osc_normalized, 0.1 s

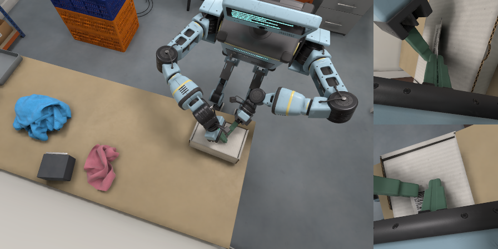R 590 35 861, 1 58 -82, 100 -3 -1, 0. L 548 39 870, 77 -30 -56, -59 -3 -80, 0. Base. Camera 987 5 1848, -37 -15 -92, -40 92 1

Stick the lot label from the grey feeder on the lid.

[0.000, 0.000, 0.000, 0.000, 0.000, 0.000, 1.00, 0.000, 0.000, 0.000, 0.000, 0.000, 0.000, 1.00, 0.000, 0.000, 0.000]
